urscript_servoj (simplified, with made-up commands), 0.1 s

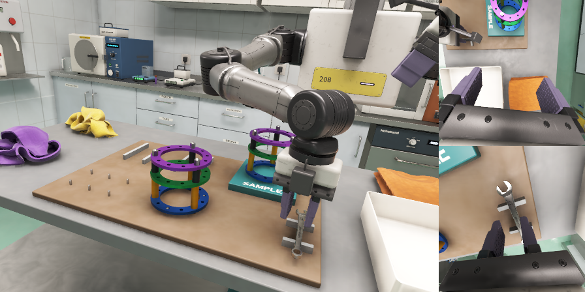R joints 77 17 -85 69 -102 87 -119, 622 -76 62, 0 -1 -100, 15 99 -1, 30. L joints 76 31 -52 115 -80 97 -18, 435 65 295, -7 -44 -89, -98 19 -1, 94. Torso joints 338. Camera 1055 -87 317, -89 -29 -34, -34 94 8
right: servoj([1.3522, 0.2943, -1.4871, 1.2107, -1.7769, 1.5223, -2.0788])
right: rq_move(174)
left: servoj([1.3229, 0.5370, -0.9046, 1.9998, -1.4025, 1.6982, -0.3129])
left: rq_move(0)
set_torso([0.338])

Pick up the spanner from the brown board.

right: servoj([1.3490, 0.2756, -1.4995, 1.1964, -1.7779, 1.5086, -2.2012])
